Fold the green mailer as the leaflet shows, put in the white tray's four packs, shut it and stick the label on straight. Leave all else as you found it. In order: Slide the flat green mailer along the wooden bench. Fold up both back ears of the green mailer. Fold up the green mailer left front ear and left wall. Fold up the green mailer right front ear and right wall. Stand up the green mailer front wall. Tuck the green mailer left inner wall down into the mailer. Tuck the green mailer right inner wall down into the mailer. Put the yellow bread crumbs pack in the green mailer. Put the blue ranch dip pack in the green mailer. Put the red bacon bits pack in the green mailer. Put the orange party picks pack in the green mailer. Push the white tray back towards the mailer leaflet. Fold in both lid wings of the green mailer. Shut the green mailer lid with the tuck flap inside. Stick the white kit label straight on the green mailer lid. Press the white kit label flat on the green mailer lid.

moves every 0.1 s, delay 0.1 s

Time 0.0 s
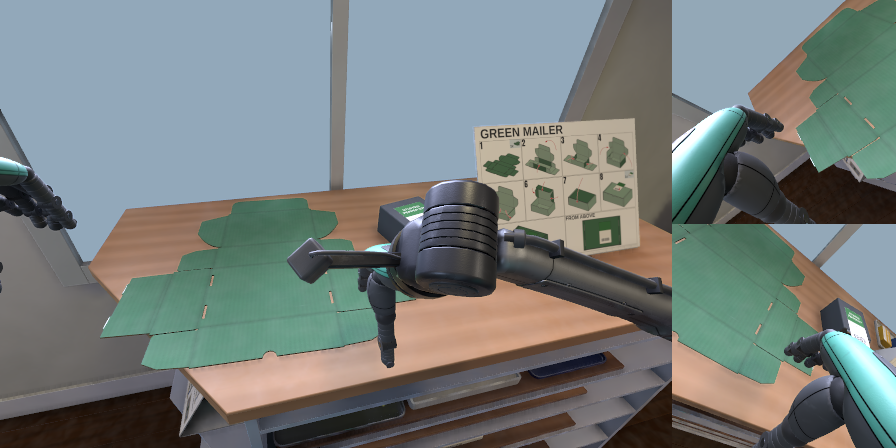C533 R512579317499600500488500599096t515488623i521606624m504606625r487607622l472604602e596559285 L414554318500600500512500401096t515512623i521394624m504394625r488393622l472396602e374551237 E493525

hold
R500496500e497503499 L500496499
R500488499e493505496 L500488499e503495502
R500480499501500500500e491501493 L500479499501500500500e505490503
R500476499e490497492 L501475499e506486503
R500477499e489496492 L500477499e506484503
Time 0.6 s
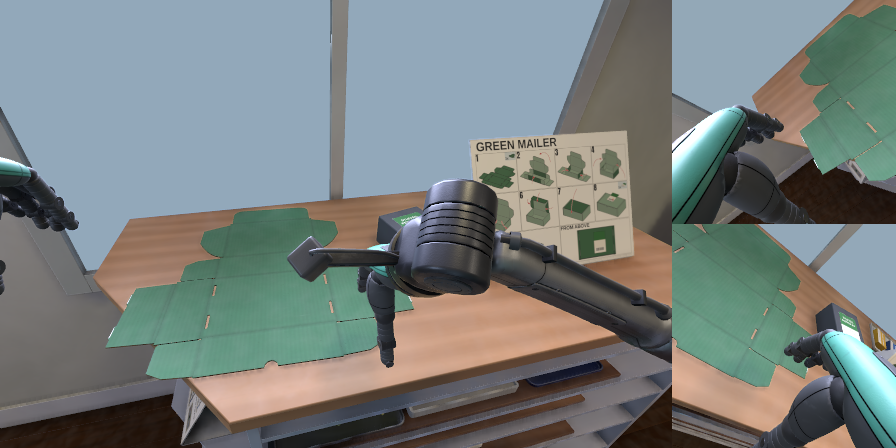C532 R511578320499600501488499599096t515488623i521606624m504606625r487607622l472604602e592567285 L414553321501600501512501401096t515512623i521394624m504394625r488393622l472396602e375555241 E493525

R500481500e490497491 L500481500e505485501
R500489501e491500490 L500489501499500500500e504489500
R500497501499500500500e492507493 L500497502e503497501
Re494508497 Le502502502
hold
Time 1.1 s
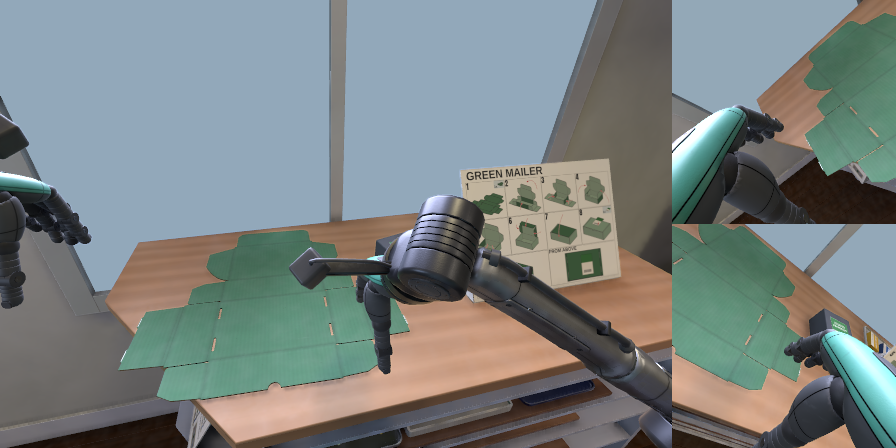C530 R511582323499600500488500599096t515488623i521606624m504606625r487607622l472604602e588576285 L414557325501600500512500401096t515512623i521394624m504394625r488393622l472396602e377558245 E493525

hold
hold
E501503
L500499499 E508520
E519544
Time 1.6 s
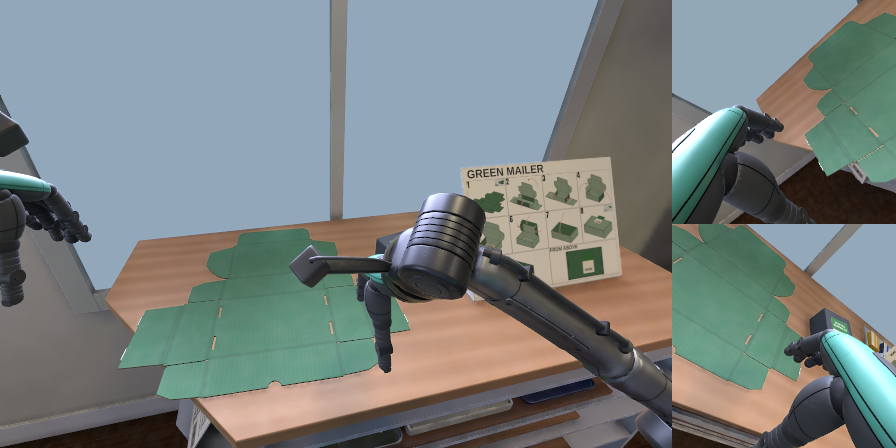C531 R511581323499600500488500599096t515488623i521606624m504606625r487607622l472604602e587576285 L414556325500600500512500401096t515512623i521394624m504394625r488393622l472396602e377559245 E493526

E527563
E527563
E518543
hold
hold
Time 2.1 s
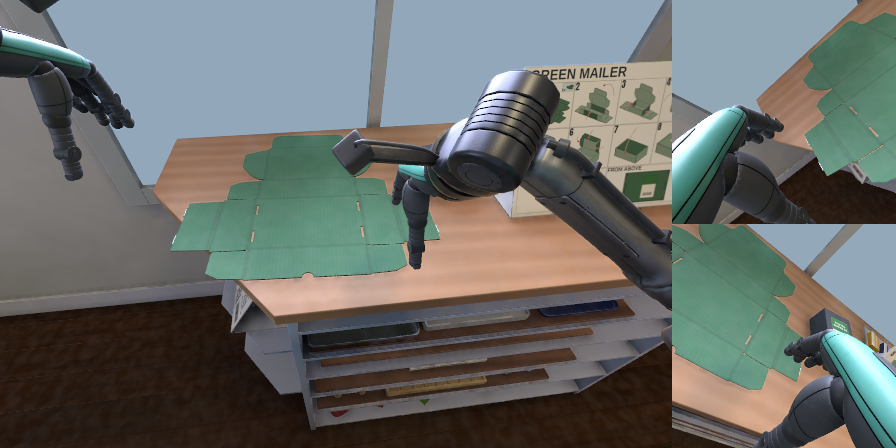C547 R523575323499600500500500600096t515488623i521606624m504606625r487607622l472604602e594570276 L426550336500600500500500400096t515512623i521394624m504394625r488393622l472396602e380552262 E500542

hold
hold
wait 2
R506509519500496498500 L498517514500507501500
R512519538499492497500 L496535529499514502500
R515524546498491497500 L496543535499516503500
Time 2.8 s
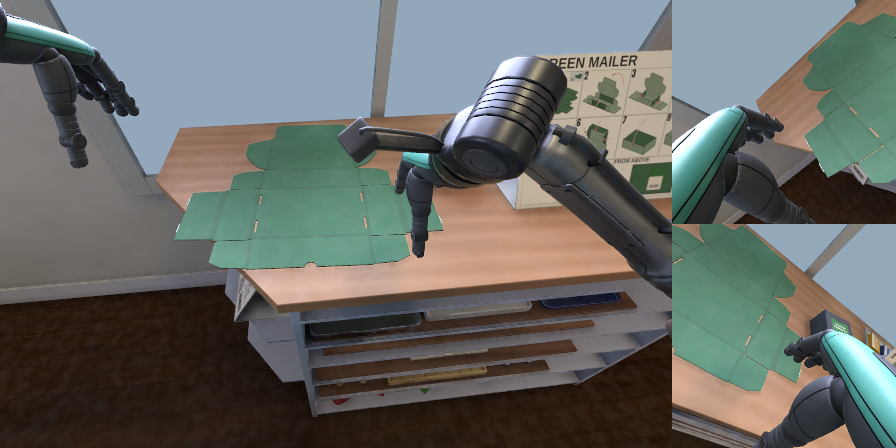C547 R525577329501600500496500600096t515488623i521606624m504606625r487607622l472604602e595569275 L426554341499600500493500400096t515512623i521394624m504394625r488393622l472396602e381555263 E500542

R515524547499492498500 L496543536499516503500
R515523546499492498500 L495542534499516503500
R516522545499491497500 L495542533500517503500
R515522546500491497500 L496542534500517503500
R515523546500491497500 L496543534500516503500
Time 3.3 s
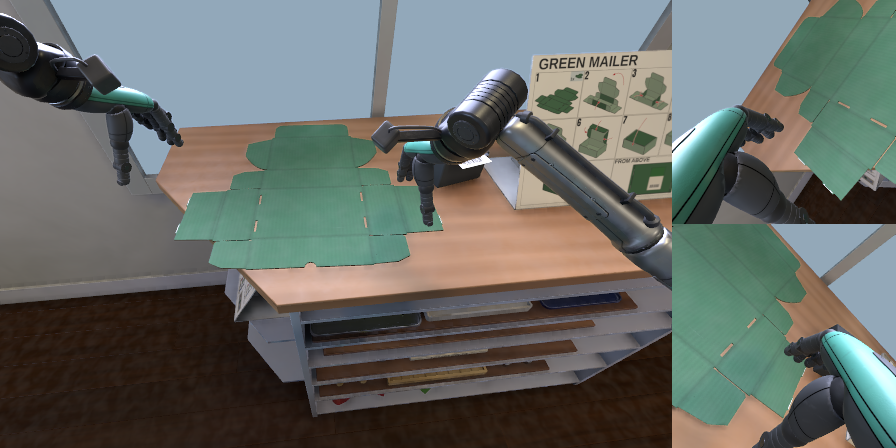C547 R533590354507600496480505598096t515488623i521606624m504606625r487607622l472604602e594569277 L423577359493600498463496407096t515512623i521394624m504394625r488393622l472396602e388561268 E500542

R515523546500491497500 L496543534500516503500
R516522546500491498500 L496542534500517503500
R516523546499492498500 L496542534500517503500
R514521543500492497500 L497539532500515503500
R509513526501495498500 L498524520501510502500
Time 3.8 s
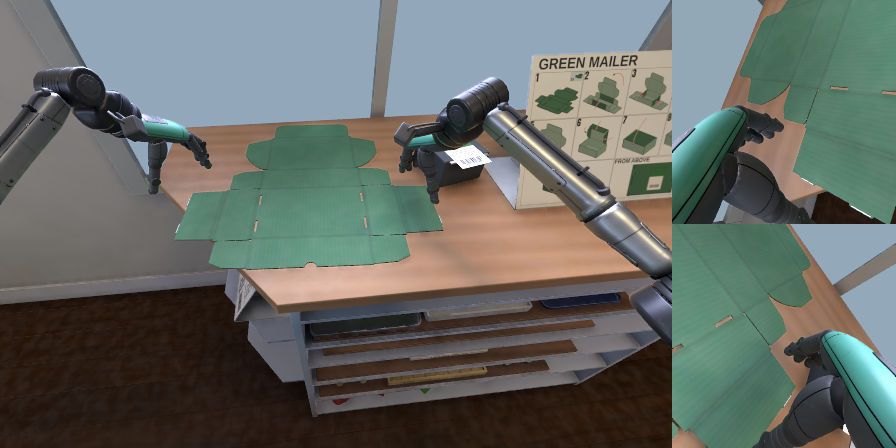C547 R541602378512599495464509593096t515488623i521606624m504606625r487607622l472604602e583565286 L420600377488599499437492423096t515512623i521394624m504394625r488393622l472396602e402563281 E500542

R503504509 L500508507
hold
hold
L500500499
hold
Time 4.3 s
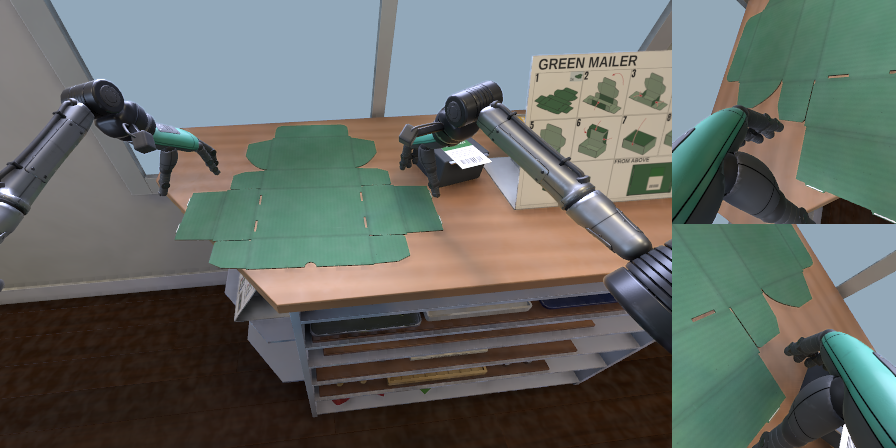C547 R542604383513599497462508592096t515488623i521606624m504606625r487607622l472604602e582565287 L420604381486599501433492426096t515512623i521394624m504394625r488393622l472396602e403563283 E500542

hold
R500500501
hold
R500499500
hold
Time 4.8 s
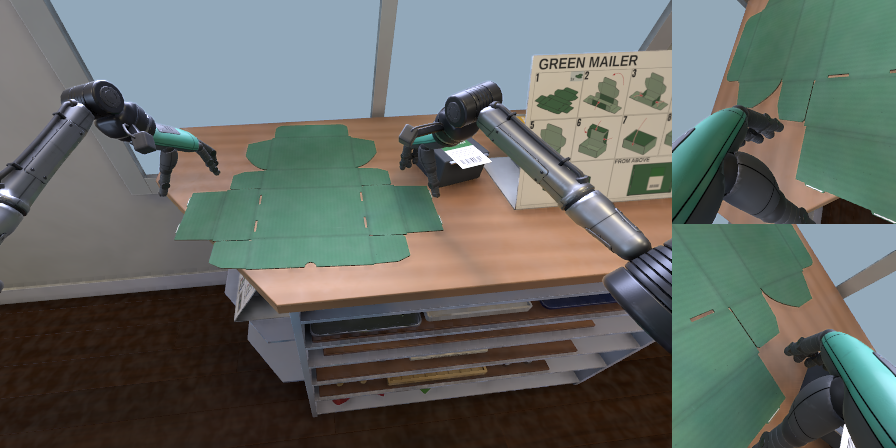C547 R542605383513599497462508592096t515488623i521606624m504606625r487607622l472604602e582565287 L420605381486599501433492426096t515512623i521394624m504394625r488393622l472396602e403563282 E500542

hold
R499513500 L499513500
R499525499 L499525499
R499525499 L499525499
R500516500 L499515500
R501507500 L500507500
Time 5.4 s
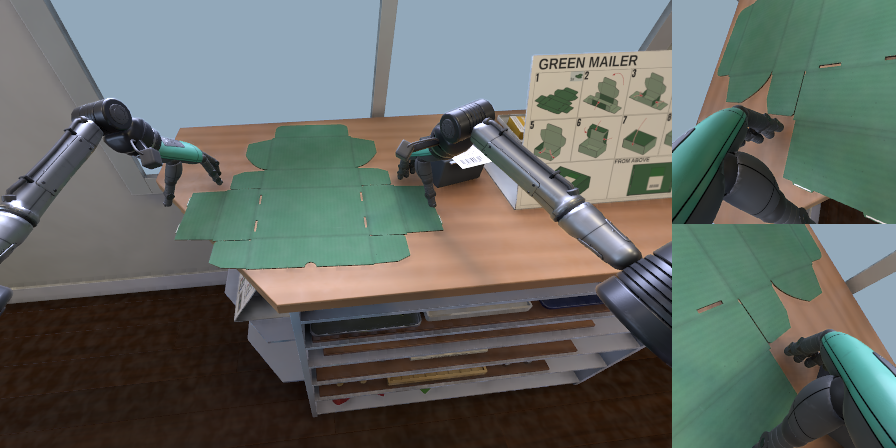C547 R542613383513599496462508592096t515488623i521606624m504606625r487607622l472604602e580568286 L420613381486599501433491426096t515512623i521394624m504394625r488393622l472396602e405566281 E500542

R501504499
hold
hold
hold
hold
R497502493498499499500m500501501e504499499 L505501495
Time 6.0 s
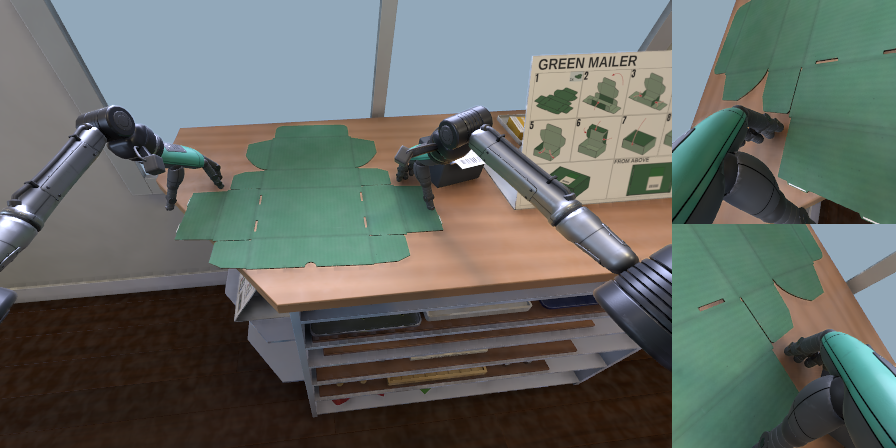C547 R542614383513599498462507592096t515488623i521606624m504606625r487607622l472604602e580568286 L420614381486599501433492426096t515512623i521394624m504394625r488393622l472396602e405566282 E500542

R494502485498497499500e510501495 L511502488
R502502478498491500500 L512502479499503500500
R515502475498484500500m502498501 L510502473499507500500
R521502474498481500500m502496501 L510502470499509500500
R522502475498481500500 L511502469499509500500
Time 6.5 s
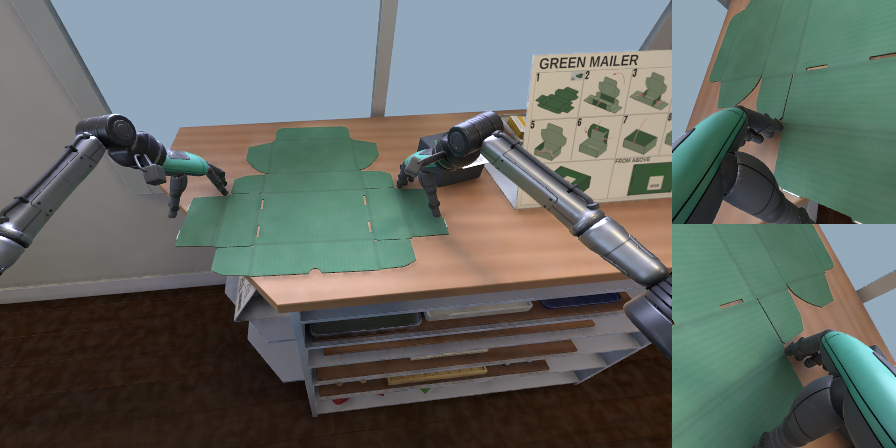C547 R543613376514599499450507586096t515488623i521606624m503610625r487607622l472604602e588569280 L424614373487599502430492429096t515512623i521394624m503393625r488393622l472396602e400570275 E500542

R521502476498481499500m501495500 L511502469499509500500m501501501
R520502476498481499500m501495500 L511502470499509500500m502502501e485499482
R519502477498481499500m501495501 L511502470498509501500
R520502478498480500500 L512502469498510501500
R519502478498480500500 L512502469499510500500i501501500
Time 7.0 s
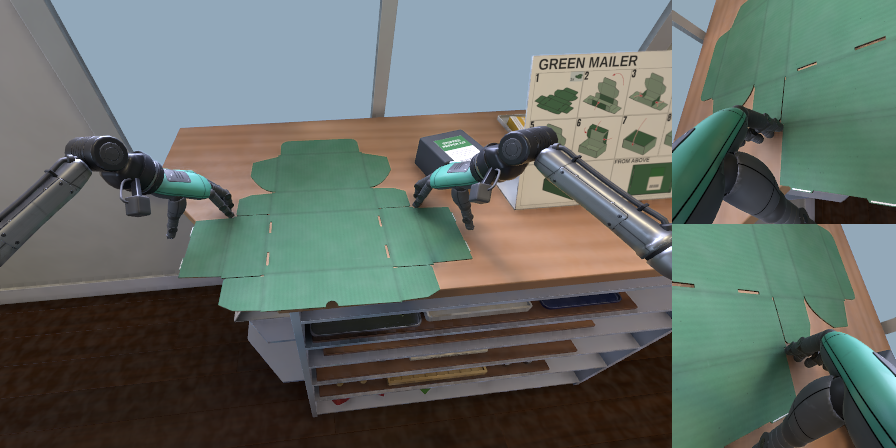C547 R554613364514599504423508564096t515488623i521607624m505606625r487607622l472604602e600568271 L430615357487599505419492442096t515512623i521394624m504393625r488393622l472396602e391571264 E500542

R518502478498481499500i500498501 L512502470499509500500m501502500
R517502478498481499500 L512502471498509500500i501500500
R517502479498480499500 L512502471498510501500
R517502479498480499500m500497500 L512502470499510501500
R515502480498482499500 L512502472499509500500
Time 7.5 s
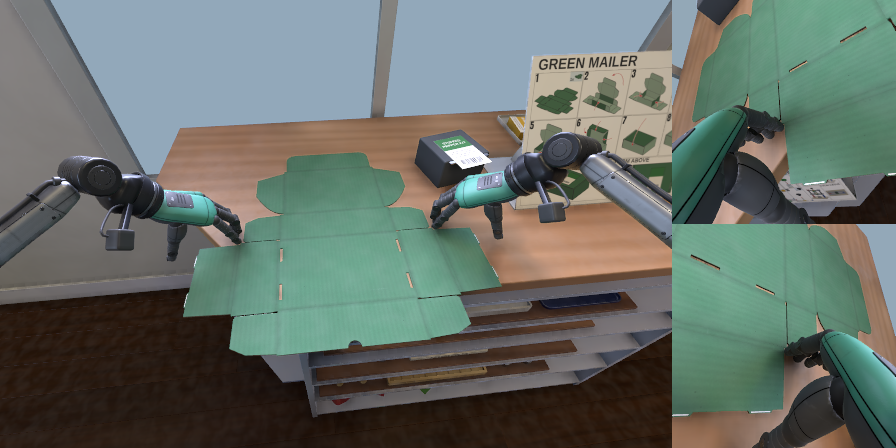C547 R564613352511599509405508529096t515488623i521605624m504606625r487607622l472604602e608566263 L437615340488599507409492458096t515512623i521394624m504394625r488393622l472396602e384570253 E500542

R510502487499489499500i501500500 L507502482i499500500
Rm501498501
hold
Rm501499501 L500502500499501501500m501500501
R500500500 L501500500
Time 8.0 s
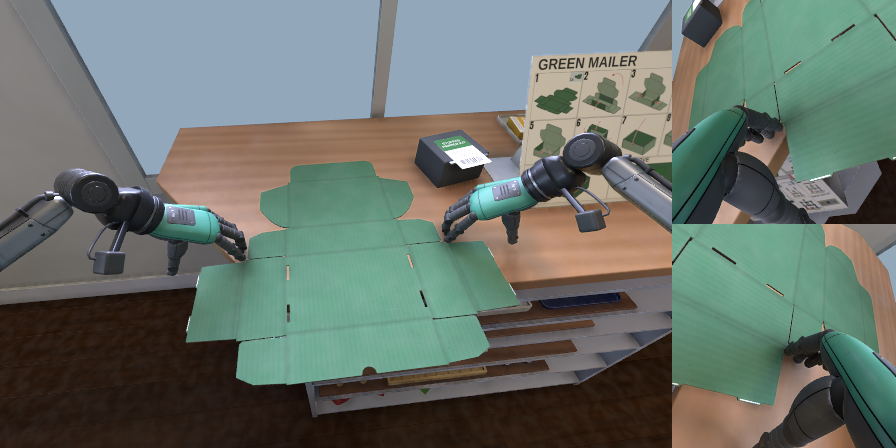C547 R567613348510599510402508516096t515488623i521606624m504605625r487607622l472604602e609565262 L440615334489599508407492464096t515512623i521394624m504394625r488393622l472396602e383569251 E500542

R496490501498499501500 L504490502499500499500i501500500
R490480505498499503500m501500500 L509480506499500496500
R481482511498499508500i499501500m500502500 L517481513499500492500
R472491515496499512500m499502499 L524490519499500488500m499500499
R469496517496499513500 L527495522499500486500
